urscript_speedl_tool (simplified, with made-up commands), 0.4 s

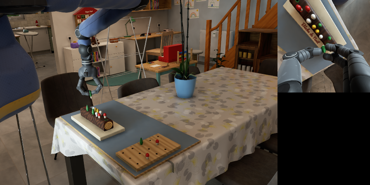R -306 485 1370, 0 100 -1, -100 0 4, 3, tips 0 -15 158, 15 12 161, -15 8 159. Camera 670, -1 34 94, 100 4 0

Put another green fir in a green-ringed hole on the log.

speedl(in_tool([-0.035, 0.042, 0.132, 0.02, 0.01, -0.23]), a=5)
rq_move(254)
set_thumb([0.000, 0.000, 0.000])
set_index([0.000, 0.000, 0.000])
set_middle([0.000, 0.000, 0.000])
